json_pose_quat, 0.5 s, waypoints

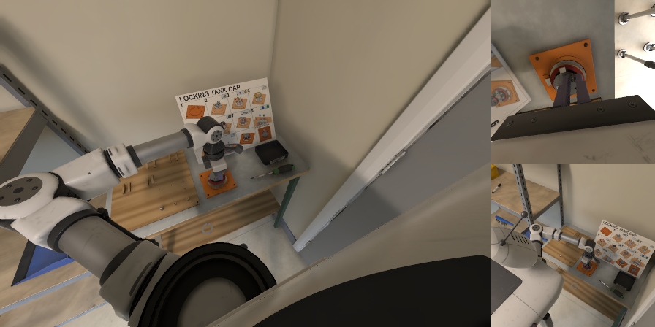R 636 -95 861, 0 0 -100, -100 2 0, 12. Base. Camera 240 -32 1388, 59 -27 -76, -41 -91 0
{"arm": {"position": [0.636, -0.095, 0.861], "rotation": [0.001, -0.701, 0.713, 0.001], "gripper": 0.012}, "base": [0.000, 0.000, 0.000]}

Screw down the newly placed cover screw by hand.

{"arm": {"rotation": [0.000, -0.964, 0.265, 0.001]}}
